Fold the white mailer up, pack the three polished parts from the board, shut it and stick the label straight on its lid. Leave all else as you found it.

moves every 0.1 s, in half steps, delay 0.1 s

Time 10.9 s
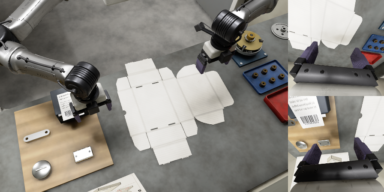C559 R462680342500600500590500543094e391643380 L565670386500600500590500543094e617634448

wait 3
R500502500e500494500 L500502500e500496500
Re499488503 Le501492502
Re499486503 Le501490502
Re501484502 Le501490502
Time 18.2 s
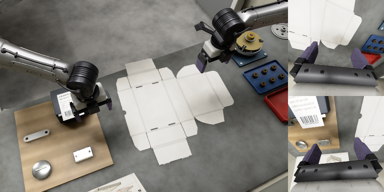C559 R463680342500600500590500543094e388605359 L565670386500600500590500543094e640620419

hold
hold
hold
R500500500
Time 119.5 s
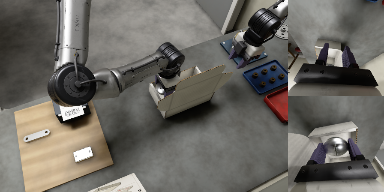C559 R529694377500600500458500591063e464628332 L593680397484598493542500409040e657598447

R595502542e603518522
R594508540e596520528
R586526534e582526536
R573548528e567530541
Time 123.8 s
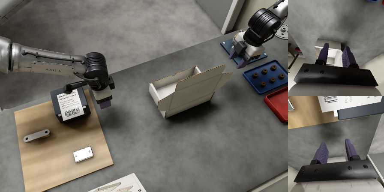C559 R462690357500600501459499591050e391598354 L593680397484598493542500409040e657598447

R399500456498502501500
R400500456
R401500458500502500500
R401502458
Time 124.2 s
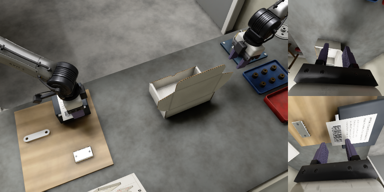C559 R437690346500600501460500592050e379591370 L593680397484598493542500409040e657598447

R400502456
R401500458500502500500
R401504458e486490534
R404514461e494498519
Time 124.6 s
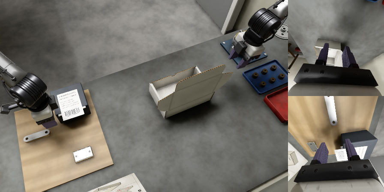C559 R415690337501600501461499592050e374588379 L593680397484598493542500409040e657598447

R430546469e507510485
R457572479499502503500e522518454
R482560491
R496532499
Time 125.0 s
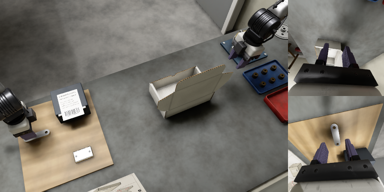C559 R404701332500600501462499593050e377591373 L593680397484598493542500409040e657598447

R499512503
hold
hold
hold
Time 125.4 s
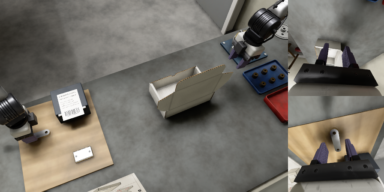C559 R404703332500600500462500593050e378591372 L593680397484598493542500409040e657598447

hold
R510520503500498500500
R517538507500496500500
R515542506
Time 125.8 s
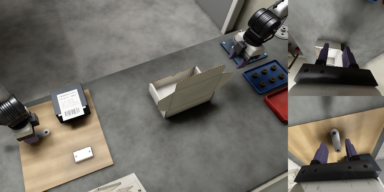C559 R406709333500600500461500592050e380593369 L593680397484598493542500409040e657598447

R505534502
R498526501
R500518500e505514496
R500510500
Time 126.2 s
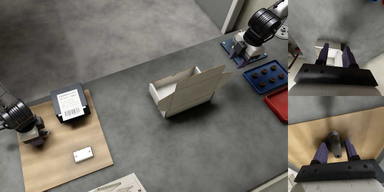C559 R407714333500600500461500592050e383596365 L593680397484598493542500409040e657598447

hold
hold
R499500498500500500460
R502500499500500500460
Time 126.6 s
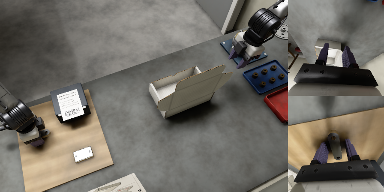C559 R406714333500600500461499592050e383597365 L593680397484598493542500409040e657598447

R502500499499500498460
R500500500
R498500501500500500460
hold
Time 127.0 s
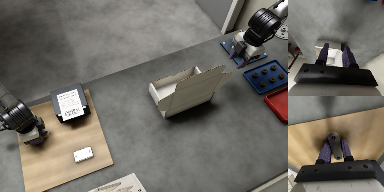C559 R406714333500600500461500592024e382597365 L593680397484598493542500409040e657598447

hold
hold
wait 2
R500452500
R503406501
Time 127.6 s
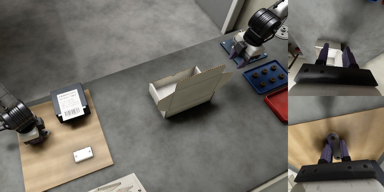C559 R407707333500600500461500592023e381595368 L593680397484598493542500409040e657598447

R508392506
R527404512
R563438523
R590474535500498500500
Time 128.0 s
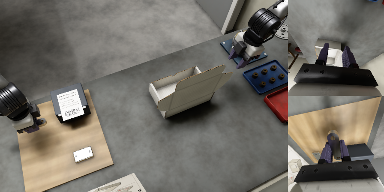C559 R413691336500600500461500592023e374587379 L593680397484598493542500409040e657598447

R603494541
R603500543
R601502542
R603502541502498499500
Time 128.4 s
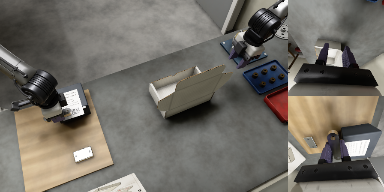C559 R436690345500600500460500592023e379591370 L593680397484598493542500409040e657598447

R603502541e542534437
R603500541e553536431
R602500539e560538429
R603502541500498500500
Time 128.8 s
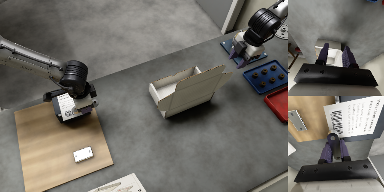C559 R458690354500600500459500591023e390599356 L593680397484598493542500409040e657598447

R603502543
R603502541
R601502542501498497500
R601502542
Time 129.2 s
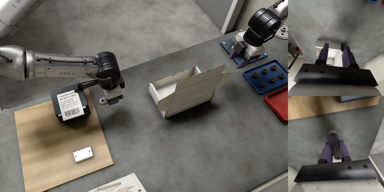C559 R481691363500600501458500591023e409612342 L593680397484598493542500409040e657598447

R601502542e612552456
R601504544e621550463
R600506544
R596510547
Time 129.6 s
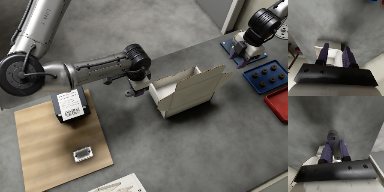C559 R503692373500600501458500591023e434623334 L593680397484598493542500409040e657598447

R597512549
R596516547
R590530541
R579550532
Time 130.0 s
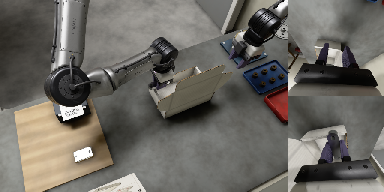C559 R524697383500600501458499591023e459635336 L593680397484598493542500409040e657598447

R549576519e556540527
R518592509
R500570500
R497538497
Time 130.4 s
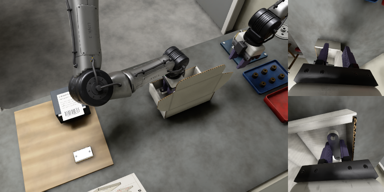C559 R531713386500600501458499591023e466643342 L593680397484598493542500409040e657598447

R499518496
R499510498
R498504501
R498502501
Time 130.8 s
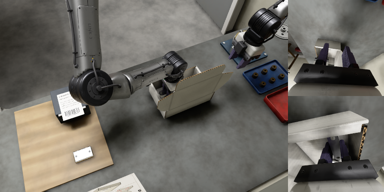C559 R531716386501600501457500590023e466644343 L593680397484598493542500409040e657598447

hold
hold
R500500500498500501512
hold
R500500500
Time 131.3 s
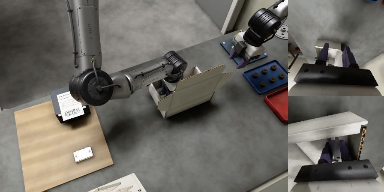C559 R531716386500600500458500591023e466644343 L593680397484598493542500409040e657598447

hold
hold
hold
R500494500
R501460502
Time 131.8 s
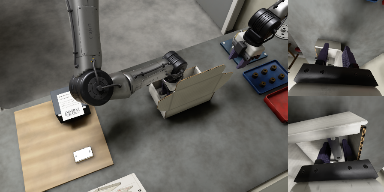C559 R531716386500600500457500591035e466644343 L593680397484598493542500409040e657598447

R501426502
R493408498
R481410494501500502533e485456469
R455442473e454456471
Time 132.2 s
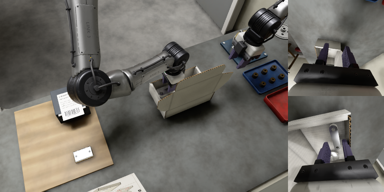C559 R530700386501600500457500590035e464636337 L593680397484598493542500409040e657598447

R430476450e418458475
R416492440e396456480
R416492440e395454489
R420492439e396452498
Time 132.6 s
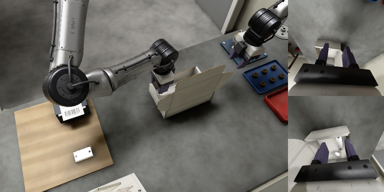C559 R515694375500600500457500590057e444627333 L593680397484598493542500409040e657598447

R420494439e398450505
R421496436e403452512
R423498435500502500500e408450516
R424498433500504500500
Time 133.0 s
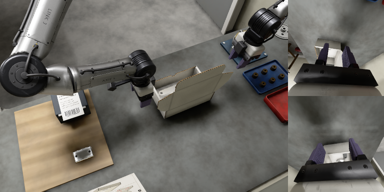C559 R495692359500600500458500591068e423616336 L593680397484598493542500409040e657598447

R426498430500504500500
R427500428500504500500
R427502430500504500500
R427500430500504500500
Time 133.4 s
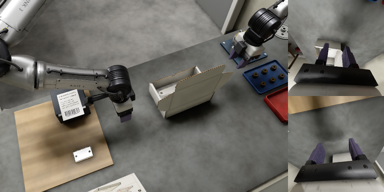C559 R481692346500600501460500592068e407607342 L593680397484598492542500409040e657598447

R427500430500504500500
R427500430500504500500
R427502430498504501500
R427504430498504501500
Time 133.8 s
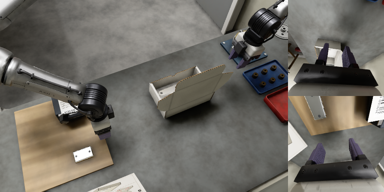C559 R465692330501600501463500593068e397601348 L593680397484598493542500409040e657598447

R429510433500504500500e485484511
R442534448500504500500
R458558464
R480552484
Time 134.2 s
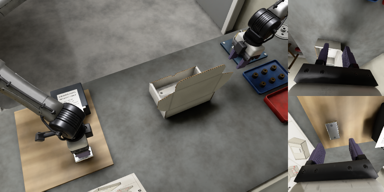C559 R450698317501600501466500594068e396601349 L593680397484598492542500409040e657598447

R494530496
R500510500
hold
hold
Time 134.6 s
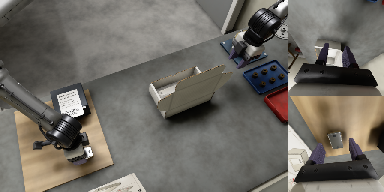C559 R449704316501600501466500594068e398603349 L593680397484598493542500409040e657598447

R505520502500496500500
R508538504500492500500
R507540502500494500500
R503534501
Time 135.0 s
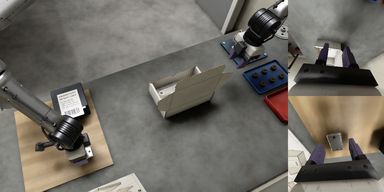C559 R450709316500600501462500593068e401606347 L593680397484598493542500409040e657598447

R500526500
R498518501
R502510499
hold
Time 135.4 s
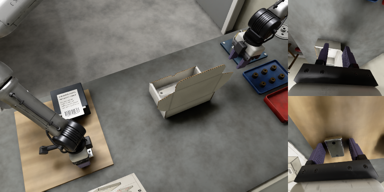C559 R450714316500600501462500593068e402609346 L593680397484598493542500409040e657598447

hold
R498498501500500500460
R498500501500500500460
R500500500500500500460
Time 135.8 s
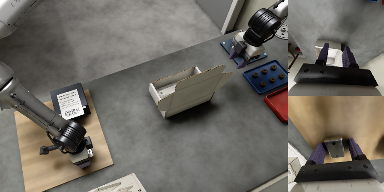C559 R450714316500600501462500593063e402609346 L593680397484598493542500409040e657598447

R500500500500500500460
R500500500500500500460
R500500500500500500460
R500500500500500500490
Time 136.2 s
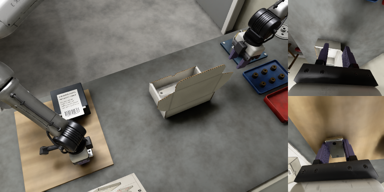C559 R450714316500600501462500593042e402609346 L593680397484598493542500409040e657598447

R500500500500500500490
R500500500500500500490
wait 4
R500456500
R503412501
R512398511
R526414527
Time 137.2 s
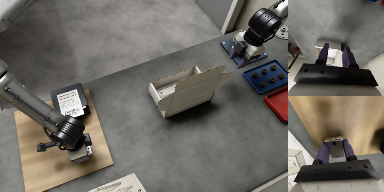C559 R450702316500600500462500593042e396602349 L593680397484598493542500409040e657598447

R550448548500498500500e497482499
R566480564
R575496572500498500500
R576502573502496499500
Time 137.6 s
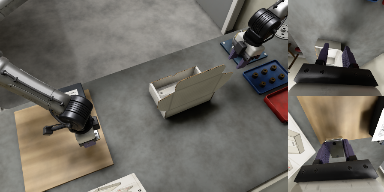C559 R462692328500600500461500592042e398601348 L593680397484598493542500409040e657598447

R576502573
R574502574500498500500
R576502573500498500500e556532466
R575502572
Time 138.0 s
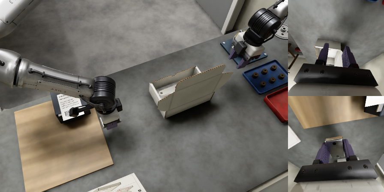C559 R479693344500600500460500591042e409608341 L593680397484598493542500409040e657598447

R574500570500498500500
R575502572
R579502566500498500500
R586502555499498498500
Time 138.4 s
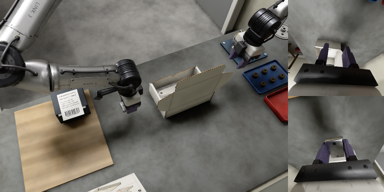C559 R495694360500600500459500591042e426619335 L593680397484598493542500409040e657598447

R595502542497498497500e605538481
R598504532
R600504527497500497500
R598508526495500498500
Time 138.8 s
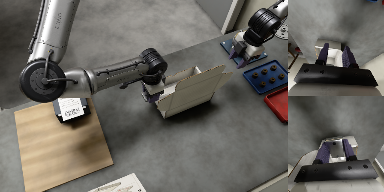C559 R516694369501600498458502591042e449627333 L593680397484598493542500409040e657598447

R589526525
R575550521
R545574514499500498500
R516588505e522538526
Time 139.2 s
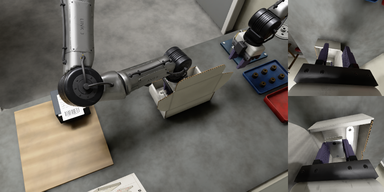C559 R534702374502600496458504590042e466636337 L593680397484598493542500409040e657598447

R500566500
R497534499
R499518498
R500512500
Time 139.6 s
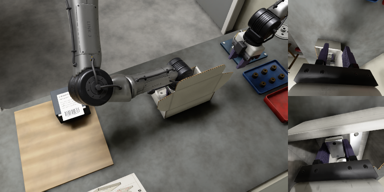C559 R535715374503600496458505590042e467640340 L593680397484598493542500409040e657598447

hold
hold
R497502499500500500512 L496478493
R497496499 L490458484
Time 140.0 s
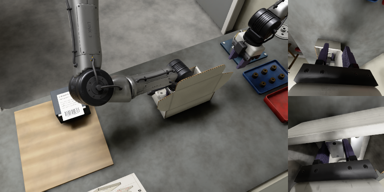C559 R535716374503600496458505590042e467640340 L593679397484598493543500409040e657597447

R500462500 L488452479e497474480
R501424502 L488452479e497470478
R496406499 L491452480
R482410498502500499460 L489454480
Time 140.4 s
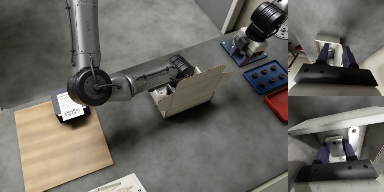C559 R535702375503600496457505590054e466634336 L590667392484598492543500410040e657591443

R451438491507500489460 L485456480
R424466482516500478460 L482456477
R412480477520500472460 L475460477
R414482477519500470460 L473462476
